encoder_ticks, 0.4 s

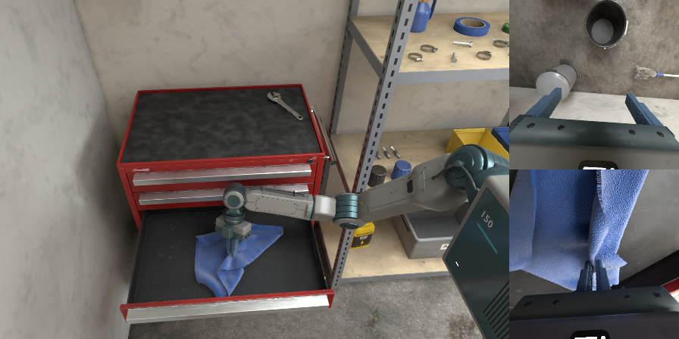R joints 28 26 68 45 -95 -61, 635 -415 717, 9 36 -93, -81 57 14, 6. L joints 48 0 68 0 -116 0, 724 239 871, 0 0 -100, 0 100 0, 110. Torso joints 704. Camera 615 338 1779, -6 -74 -68, -100 8 0
2364,2343,2816,2555,970,1353,6,2593,2048,2820,2048,732,2048,110,704

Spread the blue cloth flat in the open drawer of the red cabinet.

2389,2335,2750,2525,1021,1308,7,2593,2048,2821,2048,732,2048,110,704
